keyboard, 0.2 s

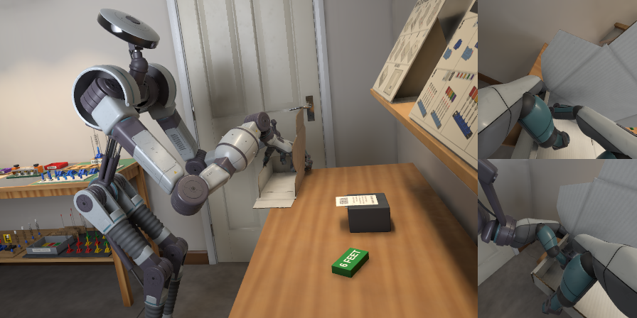R 121 448 1672, -17 93 33, 98 17 3, 101, tips 23 -3 153, 30 119 154, 6 118 155. L 188 437 1645, -16 38 -91, -95 -30 4, 80, tips 22 -12 153, 30 -111 155, 6 -114 154. Base. Camera 495, -3 23 97, 99 13 0

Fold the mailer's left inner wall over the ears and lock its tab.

R> d2 s4 k1 q1 x15 L> d2 f1 s4 q1 x2
